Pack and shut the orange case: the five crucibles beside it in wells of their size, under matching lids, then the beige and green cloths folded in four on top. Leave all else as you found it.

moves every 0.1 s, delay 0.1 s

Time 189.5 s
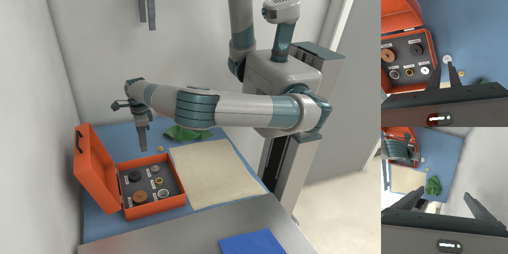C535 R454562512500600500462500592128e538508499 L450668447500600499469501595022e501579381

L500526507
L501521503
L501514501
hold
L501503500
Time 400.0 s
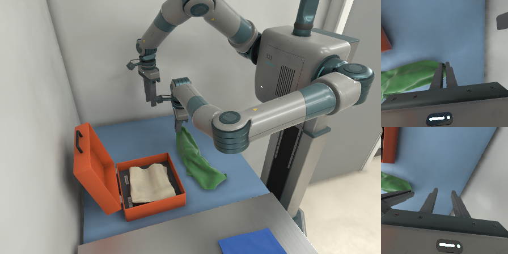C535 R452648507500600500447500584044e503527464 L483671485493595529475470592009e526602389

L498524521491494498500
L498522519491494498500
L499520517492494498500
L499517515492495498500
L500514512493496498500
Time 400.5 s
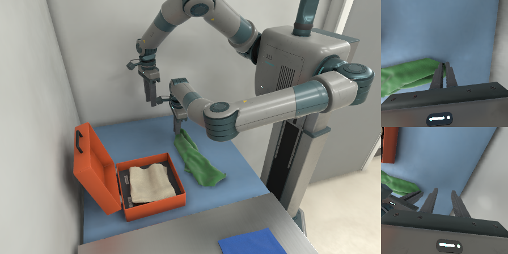C535 R452648507500600500447500584044e503527464 L482680493494598517467482592009e521603404

L500510509495497498500
L500506506496498499500
hold
L501501501
hold
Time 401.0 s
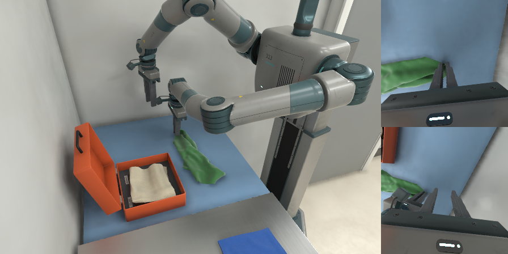C535 R452648507500600500447500584044e503527464 L482685496496599510462489592009e520604413

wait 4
L501498499
hold
hold
hold
L502497498
L503494496
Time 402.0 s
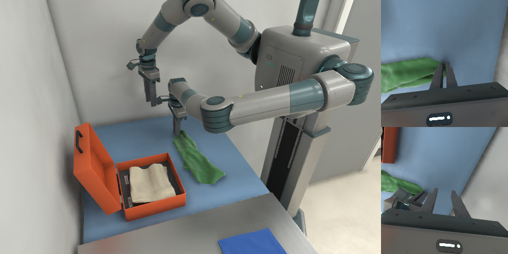C535 R452648507500600500447500584044e503527464 L482685496496599510462490592009e520604414

L505489493
L506484489
L508479484
L510475480
L512471475501500500500
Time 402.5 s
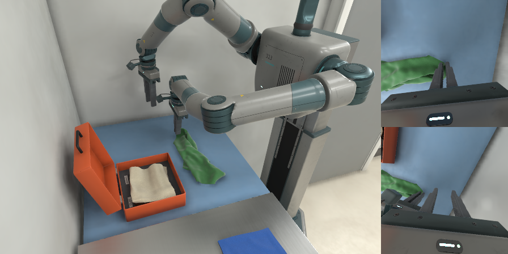C535 R452648507500600500447500584044e503527464 L483680493496599510462489592009e520602410

L514468470
L515465467501499500500
L516464466501499500500
L516463466501499500500
L517463465501499500500
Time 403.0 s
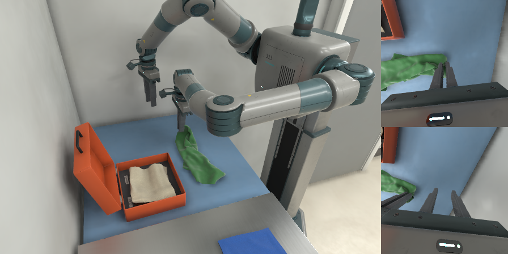C535 R452648507500600500447500584044e503527464 L488668481495599511462488592009e522594397

L517463465
L516463464
L517463465
L516463464
L517463465
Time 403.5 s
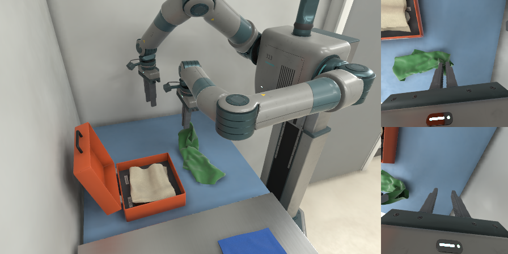C535 R452648507500600500447500584044e503527464 L493654468494599512461487591009e527586382

L517463465499499499500
L517463465498499499500
L517463465
L517463465498499499500
L517463465498499498500
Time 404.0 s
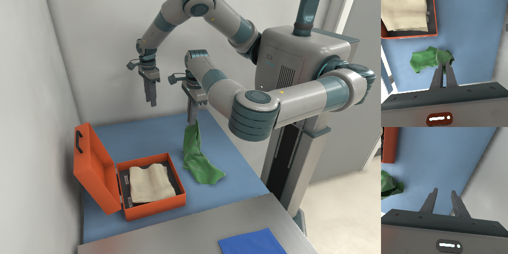C535 R452648507500600500447500584044e503527464 L499640454495599511460488591009e534577370

L517464465
L516464466497500498500
L516465467
L515466468497499499500e522477480
L515468469497499499500e522478481
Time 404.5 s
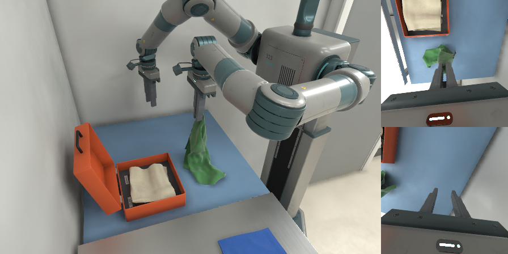C535 R452648507500600500447500584044e503527464 L505626441496600508459491591009e542568360

L514469469497499498500e521478484
L513470470497499498500
L513470469497499498500
L513471470497499498500
L513470470497498498500
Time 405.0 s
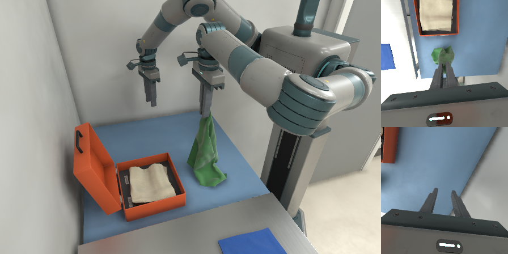C535 R452648507500600500447500584044e503527464 L510614428498600505458495590009e550560353

L513471472497499499500
L512473474497499499500
L510478478497499499500
L508484484
L505490490
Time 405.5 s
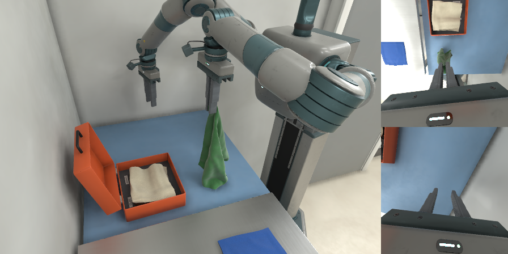C535 R452648507500600500447500584044e503527464 L514604418499600501456499590009e558554348

hold
L502497499
hold
hold
hold
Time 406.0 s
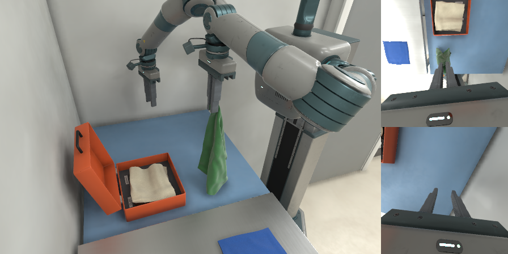C535 R452648507500600500447500584044e503527464 L514603416500600500456499590009e560553347

hold
hold
hold
L500500502
hold
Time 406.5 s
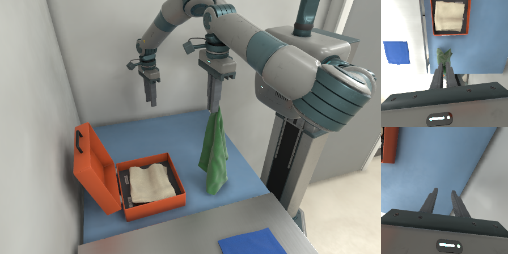C535 R452648507500600500447500584044e503527464 L514603416500600500456500590009e560553347

hold
hold
hold
hold
hold
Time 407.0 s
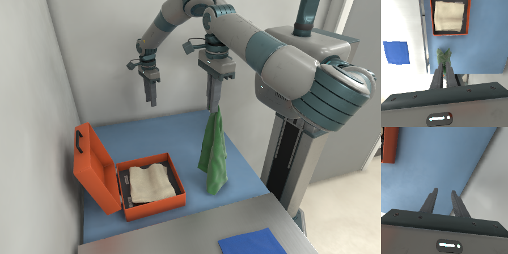C535 R452648507500600500447500584044e503527464 L514603416500600500456500590009e560553347

hold
hold
hold
hold
hold
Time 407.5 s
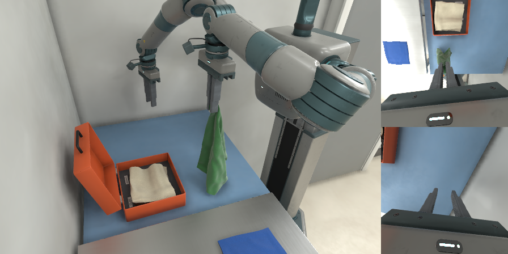C535 R452648507500600500447500584044e503527464 L514603416500600500456500590009e560553347

hold
hold
hold
hold
hold
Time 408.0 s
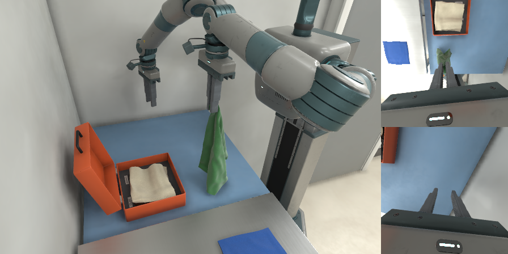C535 R452648507500600500447500584044e503527464 L514603416500600500456500590009e560553347

hold
hold
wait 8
L501501502500498500500
L500503503501495500500
L499506505502490500500
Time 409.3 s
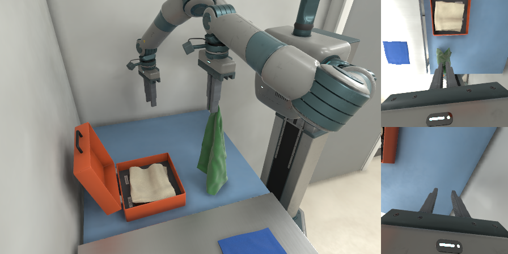C535 R452648507500600500447500584044e503527464 L514603416500600500456500590009e560553347

L498509506504486500500
L497512508505482501500
L497514508506480501500
L496514510506480501500e502509495
L495515511507480501500e503508495
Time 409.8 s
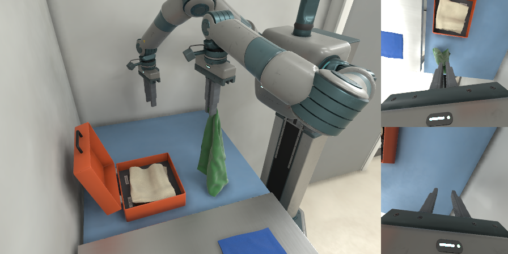C535 R452648507500600500447500584044e503527464 L513607419499600505440495580009e560555346

L494515515508482501500e500513496
L493516518509485501500e499516496
L491516522511487502500
L490517523511489502500
L489517525512490502500
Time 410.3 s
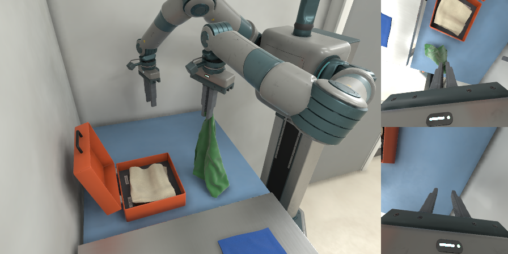C535 R452648507500600500447500585044e503527464 L510613424496599515423487563008e560560345

L489517526512491502500
L489516527511492502500
L489515527511494503495
L489514528510496503500
L488514529509498503500
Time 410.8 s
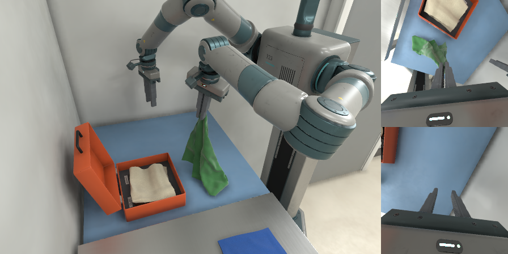C535 R452648507500600500447500584044e503527464 L506620434491595529417477551003e558568344

L488514530508499503500
L488514530508500503500
L489513528508500503500e489519508
L490512526508500503500
L492509522
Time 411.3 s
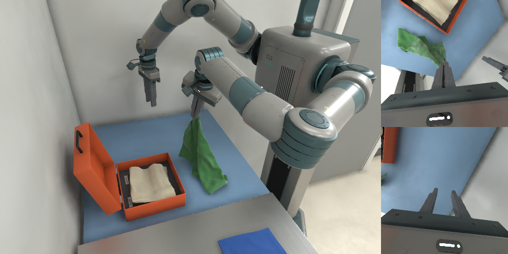C535 R452648507500600500447500584044e503527464 L501626445487591539417469546003e553576347

L494507516505500502500
L497504510
hold
hold
hold
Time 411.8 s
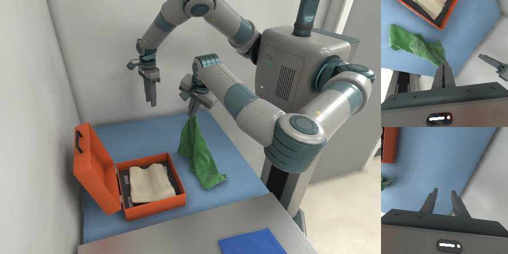C535 R452648507500600500447500584044e503527464 L499629451486588545418464544003e551580348

L501499501
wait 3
L501500501
L501502503500501501500
L502505507499502501500
L502510513499504502500
L503514518498505502500
L503519522498507503500
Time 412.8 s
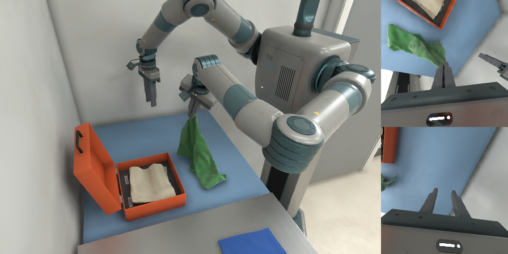C535 R452648507500600500447500584044e503527464 L499630452486588544419464546003e550581350

L503521525497508504500
L504523527497508504500
L504523527497509504500
L504523527497509504500
L504524526497510504500
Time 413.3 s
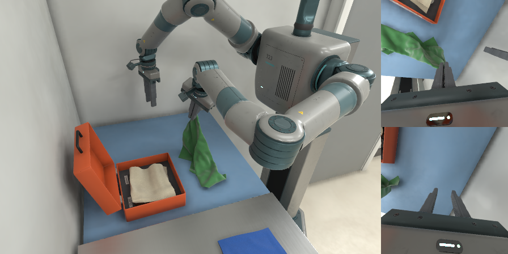C535 R452648507500600500447500584044e503527464 L500638461486589543425462555003e544585356

L504525526496510504500
L505525525495511504500
L505526525495512504500
L506526524495512504500
L506526524495512504500e484509525
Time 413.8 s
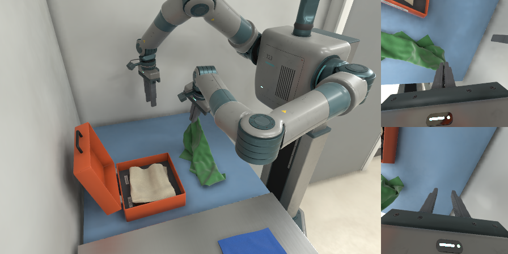C535 R452648507500600500447500584044e503527464 L501648471488591540436462567003e537589365

L506526524495512504500e484507526
L506525524494513505500
L505525524494513504500
L506525523494513504500
L505525521494513504500
